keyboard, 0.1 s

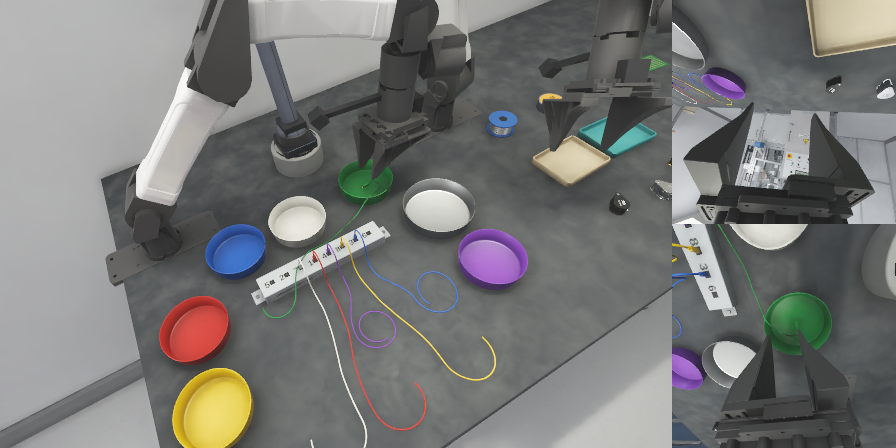R 12 472 495, -9 99 -10, -54 4 84, 35. L 336 426 468, -6 83 -56, 100 8 1, 75. Camera 539, -7 78 62, 100 9 0

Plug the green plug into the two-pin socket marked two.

R> q1
